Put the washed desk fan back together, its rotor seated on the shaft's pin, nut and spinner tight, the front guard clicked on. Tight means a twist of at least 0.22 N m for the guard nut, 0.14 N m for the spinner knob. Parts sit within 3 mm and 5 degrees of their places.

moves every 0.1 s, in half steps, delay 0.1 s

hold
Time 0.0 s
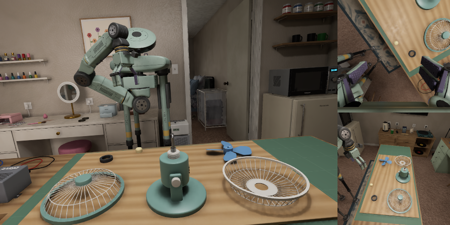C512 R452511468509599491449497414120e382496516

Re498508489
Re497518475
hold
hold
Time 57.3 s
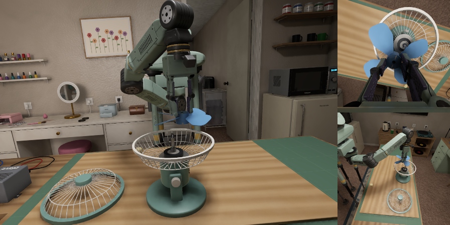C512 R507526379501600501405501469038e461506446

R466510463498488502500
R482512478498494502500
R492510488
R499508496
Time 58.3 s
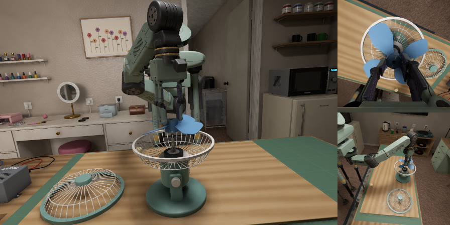C512 R500528372500600499408500462038e463507444

R500510500
R500510500
R500510500
R500510500
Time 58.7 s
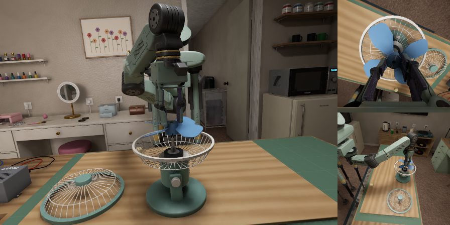C512 R500530372499600500408499462038e463507444

R500510500
R500510500
R500510500
R500510500
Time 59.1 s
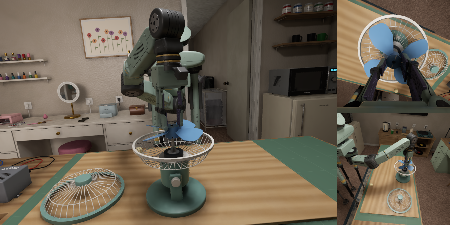C512 R500532372499600500408499462038e462509444

R502510500
R500510500
R500510500
R500510500
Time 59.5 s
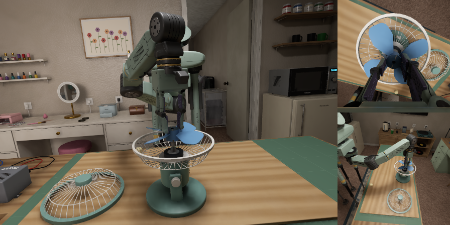C512 R500535372499600500408499462038e461510444

R500510500
R500510500
R500510500
R500510500
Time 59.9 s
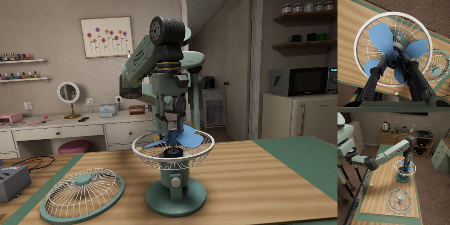C512 R500537372499600500408499462038e460511444

R500510500
R500510500
R500512500
R500512500
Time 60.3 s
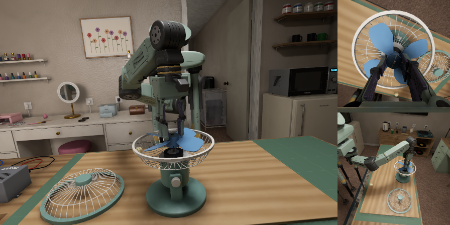C512 R500539372499600500408499462038e459512444

R500510500
R500506500
R500506500
hold
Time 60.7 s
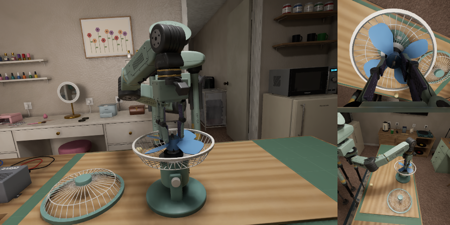C512 R500541372499600500408499462038e458513444

R500500500
hold
hold
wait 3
R500500500500500500514
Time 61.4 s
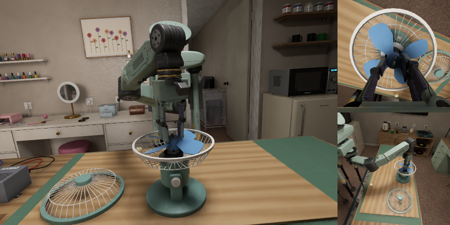C512 R500541372499600500408499462038e459513444

hold
hold
hold
hold
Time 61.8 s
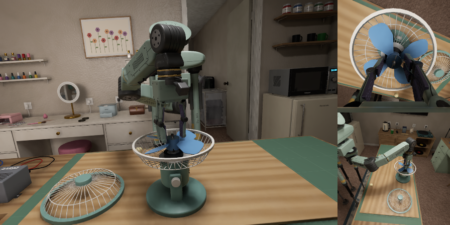C512 R500541372499600500408499462051e459513444

hold
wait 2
R490480508492500500500
R478460520484500501500
R465458532473500501500
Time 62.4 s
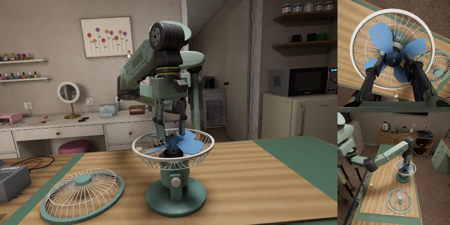C512 R499538373499600496408497462052e457512445

R458470539465500504500
R455482543462502505500
R459492547462502507500
R456504559466500508500
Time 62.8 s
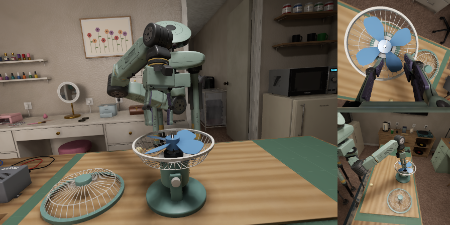C512 R490533381495596471408485465052e443510460

R456516571472500509500
R454528583482502509500e440536591
R457538590495502507500
R458546594501502506500
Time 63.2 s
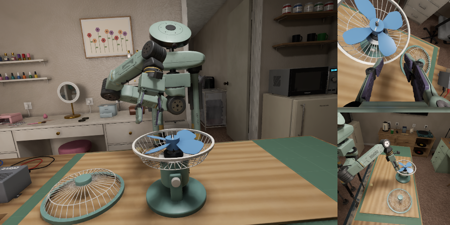C512 R481536397489588453409472470052e428515481

R460548594505502505500
R462552597509502506500
R464554595516502503500e484506597
R466556593524502500500e491496592
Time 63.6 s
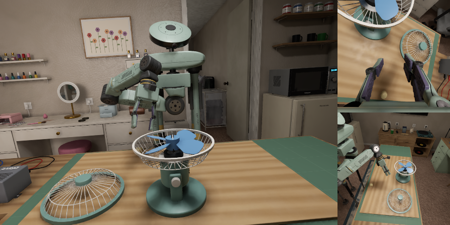C512 R473547418484588456410469471052e420523500

R465556597531502496500e495506580
R466556593532502492500e503500584
R468556594532502490500e505506582
R472550586533502488500e505510570
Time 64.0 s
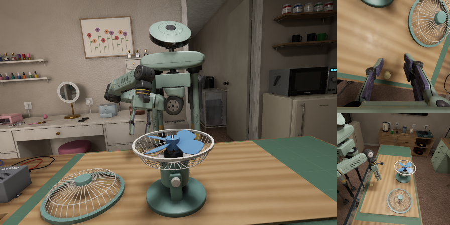C512 R466557435486595472408477467052e419524520

R476546575534500484500e511496559
R479546559529500485500e510496545
R485546546523500488500
R491538527514500490500
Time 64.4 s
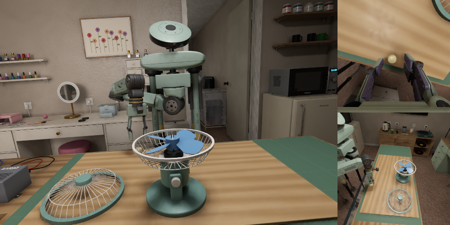C512 R460569453497600495407495464052e421524534

R496528511
R500518502
R500510500
hold
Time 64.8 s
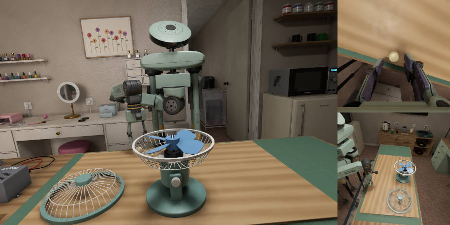C512 R459574455500600499407500464052e421528536

hold
hold
R500522500502500500500
R500544500
R500544500
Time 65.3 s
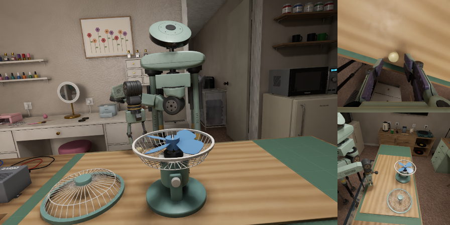C512 R459577455500600500407500464052e420529536

R500528500
R500516500
R500508500
R500502500500502500500
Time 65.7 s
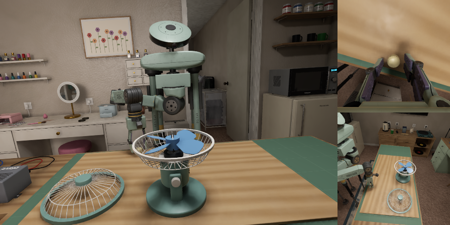C512 R459584455500600500407500464052e420532536

hold
hold
R498500500500500500472
hold
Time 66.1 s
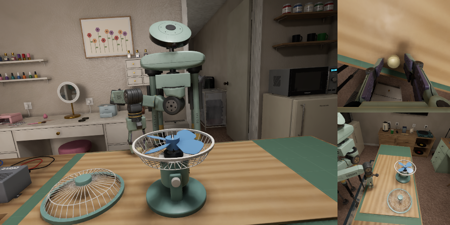C512 R459584455500600501406500465052e420532536

hold
hold
hold
hold
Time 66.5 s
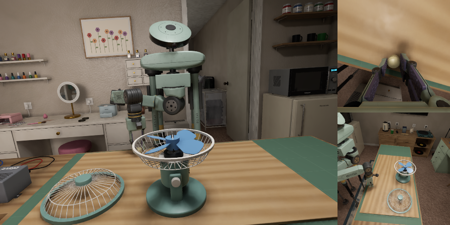C512 R459584455500600501406500465032e420533536

hold
hold
R500500500500500500493
R500500500500500500504
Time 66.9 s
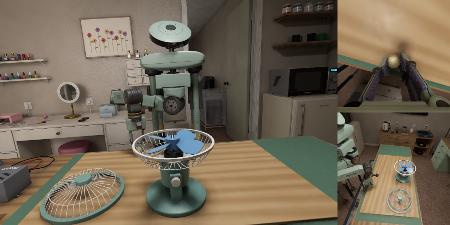C512 R459584455500600501406500465030e420533536

hold
hold
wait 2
R503472494498498502500
R509444483495498505500
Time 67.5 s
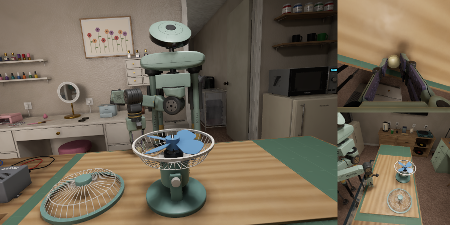C512 R459584455500600500406500465030e420533536

R520426461486494510500
R528424440477492514500
R534422427473490515500
R537424421469490514500
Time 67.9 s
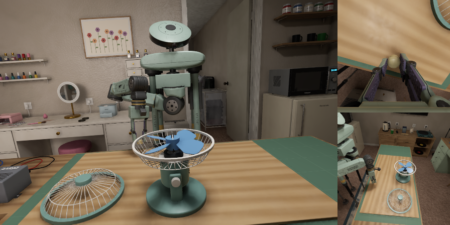C512 R464568446492599488409488461030e420524529

R537428420472490509500
R537428421477490506500
R537428421477490504500
R539428420475488505500
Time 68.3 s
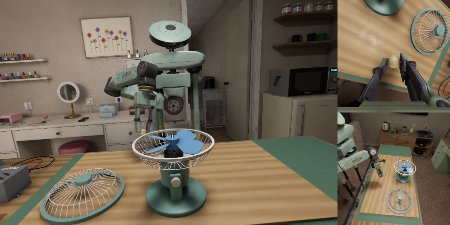C512 R472552429487594469413474458030e422514516

R540430418473488505500
R540434416468488506500e510492437
R541440414467490504500e505512428
R543446414471490503500e511506431
